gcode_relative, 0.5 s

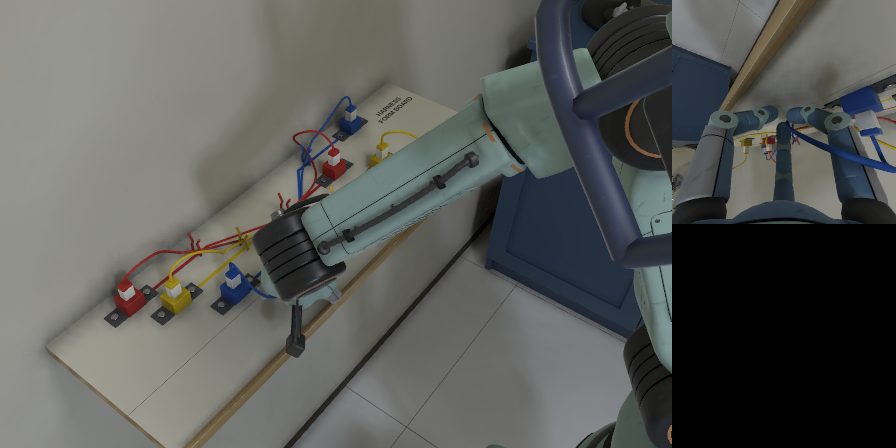R 440 71 23, 36 -46 -81, 93 12 34, 11, tips 0 -16 144, 10 6 142, -10 6 142. Base. Camera 65 558 728, 39 -60 -70, -84 -55 0

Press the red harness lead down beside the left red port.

G91 G1 X-3.5 Y-9.4 Z32.6 A0.0 B0.0 C0.0 S28.5
M100 (index) 0.6 0.7 1.3
M100 (middle) -0.2 0.9 1.2
